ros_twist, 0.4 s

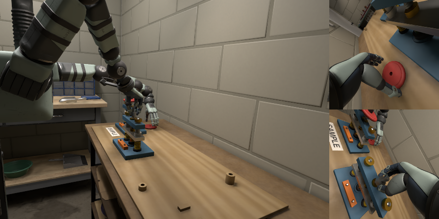R 422 -103 171, 0 0 -100, 91 41 0, 17, tips 7 25 104, 22 54 105, 5 55 105, -9 37 46. L 629 174 42, 0 0 -100, 0 100 0, 81, tips 13 13 102, 17 -92 103, 4 -92 104, -11 -93 101. Base. Camera 145 -887 353, 47 86 -19, 88 -47 6

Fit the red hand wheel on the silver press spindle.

right_twist: {linear: {x: -0.001, y: 0.000, z: -0.003}, angular: {x: 0.01, y: 0.00, z: -0.57}}
right_gripper: {position: 0.002}
right_thumb: {thumb_x: 0.003, thumb_y: 0.002, thumb_z: 0.000}
right_index: {index_x: -0.001, index_y: -0.003, index_z: -0.003}
right_middle: {middle_x: 0.000, middle_y: 0.000, middle_z: 0.000}
right_ring: {ring_x: 0.000, ring_y: 0.000, ring_z: 0.000}
left_twist: {linear: {x: 0.000, y: -0.001, z: 0.000}, angular: {x: 0.00, y: 0.00, z: 0.00}}
left_gripper: {position: 0.081}
left_thumb: {thumb_x: 0.000, thumb_y: 0.000, thumb_z: 0.000}
left_index: {index_x: 0.000, index_y: 0.000, index_z: 0.000}
left_middle: {middle_x: 0.000, middle_y: 0.000, middle_z: 0.000}
left_ring: {ring_x: 0.000, ring_y: 0.000, ring_z: 0.000}
cmd_vel: {linear: {x: 0.000, y: 0.000}, angular: {z: 0.000}}
